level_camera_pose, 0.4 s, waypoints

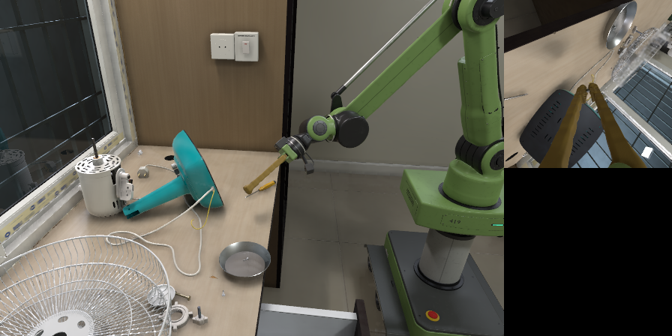R -7 507 856, -74 51 -44, 10 -56 -82, 3. Camera 606, 0 46 89, 100 0 0
R498627464426551456510444418003

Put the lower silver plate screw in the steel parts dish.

R502620441448574458528468409000
